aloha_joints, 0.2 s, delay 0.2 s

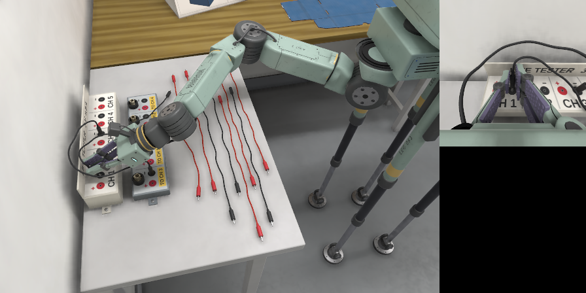R joints 29 101 -89 89 -136 59 71, 981 169 96, 88 8 -46, 9 -100 0, 10. Torso joints 570. Base. Camera 728 667 772, -7 -61 -79, -99 12 0
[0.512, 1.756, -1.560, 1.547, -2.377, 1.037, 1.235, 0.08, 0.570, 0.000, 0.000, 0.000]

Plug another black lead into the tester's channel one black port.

[0.533, 1.763, -1.551, 1.595, -2.369, 1.063, 1.248, 0.04, 0.569, 0.000, 0.000, 0.000]
